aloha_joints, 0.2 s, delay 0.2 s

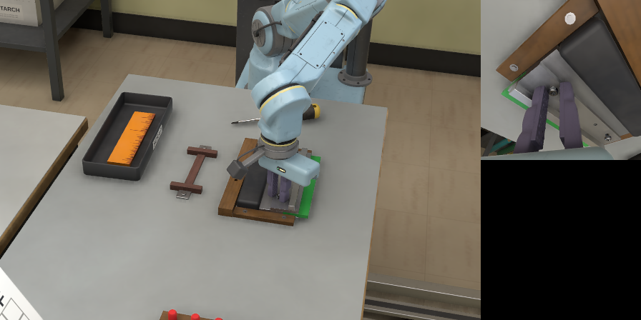R joints -38 53 -57 78 20 87 160, 651 96 32, 0 0 -100, -44 -90 0, 14. Torso joints 412. Camera 1795 258 903, -80 -16 -57, -21 98 3
[-0.670, 0.925, -1.002, 1.353, 0.341, 1.514, 2.795, 0.20, 0.412]

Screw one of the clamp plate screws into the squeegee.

[-0.556, 0.844, -0.751, 1.321, 0.178, 1.416, 2.108, 0.20, 0.412]
